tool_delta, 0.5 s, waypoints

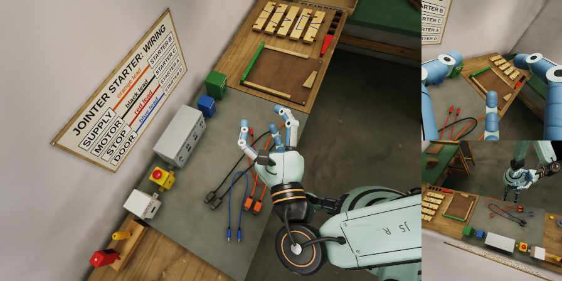R 84 401 221, -10 7 99, 99 2 10, 70, tips 0 -50 147, 35 20 147, -35 20 147. Base. Camera 908, -10 91 41, 99 11 0

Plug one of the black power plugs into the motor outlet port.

R499469517513500523468t500517499i489493498m511493498 B500500500
